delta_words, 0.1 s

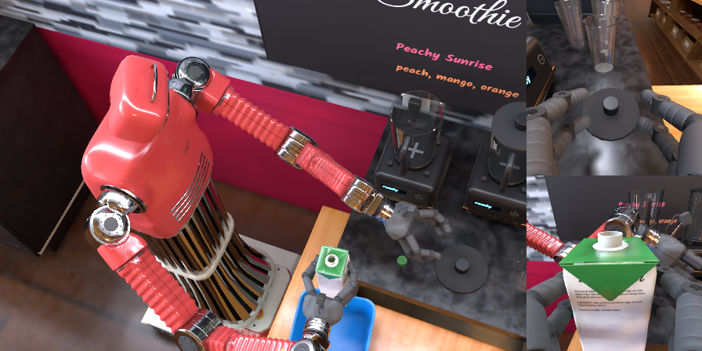R -69 1562 627, 28 10 95, 96 0 -28, 60, tips 18 -40 146, 18 36 146, -18 36 146, -18 -40 146. L 187 1631 703, 78 49 -39, -45 0 -90, 58, tips 18 37 146, 18 -37 146, -18 -37 146, -18 37 146. Camera 1757, -13 86 49, 99 15 0

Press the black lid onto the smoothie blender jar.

R left 1 up 2 tipaway 0 close 14t500526494i500462487m500462487r500540487 L right 39 down 17 near 13 tipaway 0 open 1t500500500i500500500m500500500r500500500
